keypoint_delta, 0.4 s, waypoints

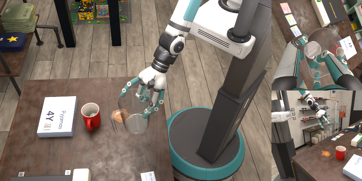R 10 787 602, -42 80 -42, -38 27 89, 118, tips 0 -53 155, -17 6 113, 47 64 149, -38 56 152, -48 -16 153. Camera 1048, -1 76 65, 100 1 0

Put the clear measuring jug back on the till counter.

R538581500518504508491486465t500523497i499500499m486476504r503494501l506502499
